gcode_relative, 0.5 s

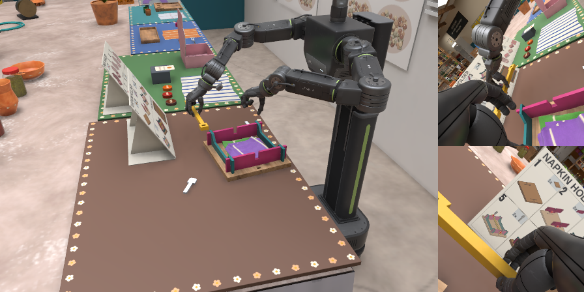R 662 -1 141, 0 0 -100, 100 10 0, 11, tips 13 25 104, 20 49 105, 6 49 105, -8 35 47, -18 35 43. L 471 193 229, 10 -15 -98, -57 80 -18, 50, tips 13 -8 104, 20 -70 105, 5 -71 105, -8 -33 56, -18 -33 50. Base. Camera 872 1422 851, -18 -83 -52, -97 23 -2

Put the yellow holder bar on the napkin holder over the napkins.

T1 G91 G1 X-17.6 Y35.4 Z3.1 A0.1 B0.2 C1.9 S0.0
T2 G91 G1 X0.0 Y0.0 Z0.0 A0.0 B0.0 C0.0 S49.7
